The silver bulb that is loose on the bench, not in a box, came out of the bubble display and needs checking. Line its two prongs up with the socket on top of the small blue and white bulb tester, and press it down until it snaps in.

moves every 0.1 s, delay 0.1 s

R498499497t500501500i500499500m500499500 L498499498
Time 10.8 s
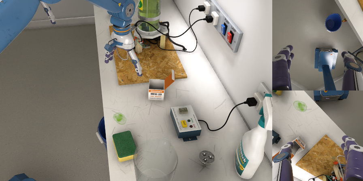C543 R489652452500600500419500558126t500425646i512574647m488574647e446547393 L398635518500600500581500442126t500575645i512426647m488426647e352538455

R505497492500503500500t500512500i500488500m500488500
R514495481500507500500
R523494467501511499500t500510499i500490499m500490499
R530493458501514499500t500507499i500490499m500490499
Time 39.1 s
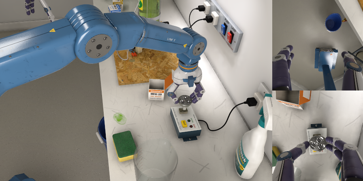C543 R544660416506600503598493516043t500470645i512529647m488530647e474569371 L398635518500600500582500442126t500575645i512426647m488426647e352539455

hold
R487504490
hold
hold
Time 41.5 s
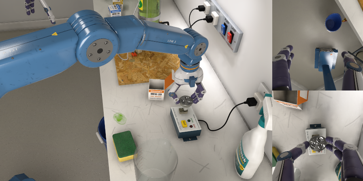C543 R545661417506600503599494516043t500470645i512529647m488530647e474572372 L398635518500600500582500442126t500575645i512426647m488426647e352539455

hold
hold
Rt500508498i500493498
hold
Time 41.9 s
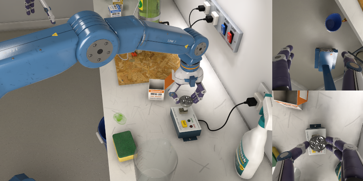C543 R545661417506600503599494516043t500470645i512529647m488530647e474573372 L398635518500600500582500442126t500575645i512426647m488426647e352539455

R488500490
Rt500509498
R487502490t500510498i500493498m500492498
R485505489i500493499m500492498
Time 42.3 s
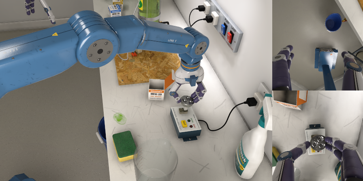C543 R545660417506600503598493516038t500472645i512528646m488528646e474573372 L398635518500600500582500442126t500575645i512426647m488426647e352539455

R483506489t500506499i500495499m500494499
R482507489t500504499i500496499m500495499
R485506490t500503500i500497500m500496500
R487505490t500502500i500497500m500496500
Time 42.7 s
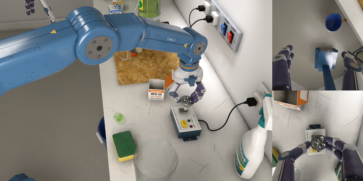C543 R545660417507600504598492516038t500473645i512528646m488529646e474570371 L398635518500600500582500442126t500575645i512426647m488426647e352539455

R485506490498501503500t500501500i500498500m500497500
R481507489
Rt500500499m500498500
Rt500499500i500499500
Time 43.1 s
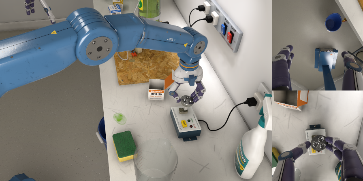C543 R544660417507600503599492515039t500473645i512529647m488530647e473571372 L398635518500600500582500442126t500575645i512426647m488426647e352539455

R484507488498500503500
Rt500500501
R485508489t500499501m500498500
R484508489t500499500
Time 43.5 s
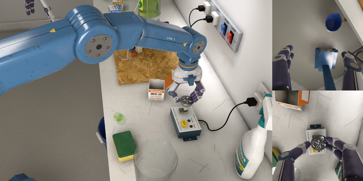C543 R544660417507600503598492516040t500472646i512529647m488530647e473570372 L398635518500600500582500442126t500575645i512426647m488426647e352539455

Rm500497500
hold
hold
R487505490499500501500m500496499
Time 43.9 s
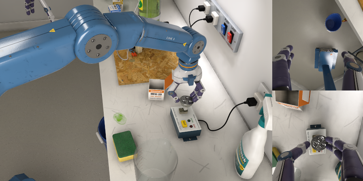C543 R544660417507600503598492516041t500471645i512529647m488530647e473570372 L398635518500600500582500442126t500575645i512426647m488426647e352539455

Ri500498499
Ri500499499m500496499
Rm500497500
Ri500501500
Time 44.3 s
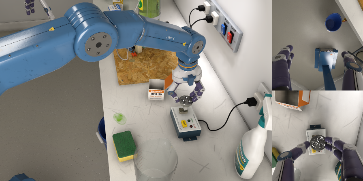C543 R544659417508600504598491516039t500471645i512527646m488528646e473568371 L398635518500600500582500442126t500575645i512426647m488426647e352539455

hold
hold
R487505490
R487503490
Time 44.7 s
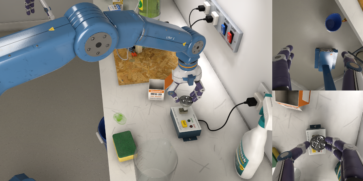C543 R544659417508600504598491516040t500471645i512528646m488528646e473568371 L398635518500600500582500442126t500575645i512426647m488426647e352539455

R487500490m500498500
R487497490
R487496490m500501500
R487498490m500502500
